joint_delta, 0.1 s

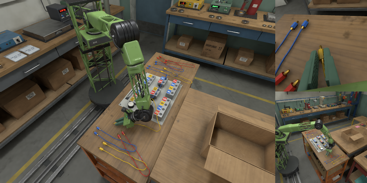R joints 5 74 80 -50 71 -23, 860 -247 12, -48 -69 -55, -82 57 0, 13. Torso joints 816. Base. Camera 1379 -407 883, -57 37 -73, 55 83 0

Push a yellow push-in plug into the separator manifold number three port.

R499462528508481504487 B500500500
